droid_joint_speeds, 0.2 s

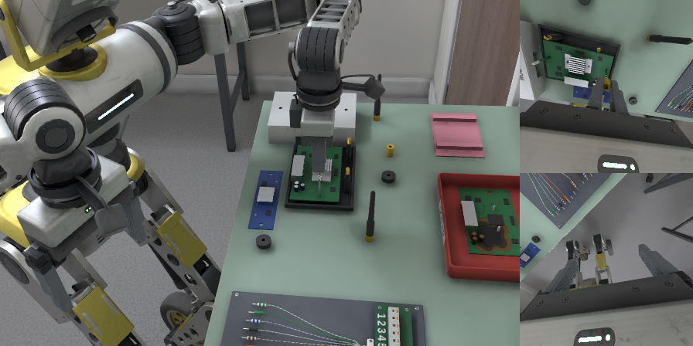R joints 131 60 -95 124 -56 103 -113, 301 -221 212, 0 0 -100, 0 -100 0, 110. L joints 94 52 -80 121 -81 99 -84, 362 181 99, 0 0 -100, 44 -90 0, 13. Torso joints 285. Base. Camera 733 -459 725, -46 60 -66, 82 56 -7

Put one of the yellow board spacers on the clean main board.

[0.00, 0.00, 0.00, 0.00, 0.00, 0.00, 0.00, 0.00, -0.03, 0.02, -0.01, 0.03, -0.03, -0.02, 0.00, 0.93, 0.000, 0.000, 0.000, 0.00]
